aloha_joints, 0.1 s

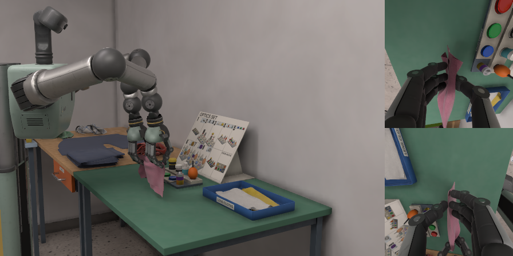R joints 111 35 -111 116 -67 5 -36, 506 -118 161, 14 12 -98, -88 -44 -18, 0, tips 0 -10 145, 23 12 147, 0 7 144, -23 12 147. L joints 110 18 -110 125 -69 -3 41, 426 47 127, 18 -2 -98, 88 44 15, 1, tips 0 10 144, 23 -12 146, 0 -8 144, -23 -12 147. Torso joints 717. Base. Camera 546 -1745 566, 5 98 -17, 100 -5 0
[1.913, 0.317, -1.928, 2.180, -1.210, -0.053, 0.717, 0.01, 0.000, 0.010, 0.144, 0.023, -0.012, 0.146, 0.000, -0.008, 0.144, -0.023, -0.012, 0.147, 1.945, 0.609, -1.937, 2.021, -1.165, 0.087, -0.629, 0.00, 0.000, -0.010, 0.145, 0.023, 0.012, 0.147, 0.000, 0.007, 0.144, -0.023, 0.012, 0.147, 0.717, 0.000, 0.000, 0.000]

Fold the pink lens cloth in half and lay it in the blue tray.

[1.913, 0.318, -1.928, 2.181, -1.210, -0.054, 0.716, 0.00, 0.000, 0.004, 0.142, 0.023, -0.012, 0.146, 0.000, 0.002, 0.139, -0.023, -0.011, 0.147, 1.945, 0.608, -1.937, 2.021, -1.165, 0.088, -0.629, 0.00, 0.000, -0.005, 0.142, 0.023, 0.012, 0.147, 0.000, -0.003, 0.139, -0.023, 0.012, 0.147, 0.717, 0.000, 0.000, 0.000]
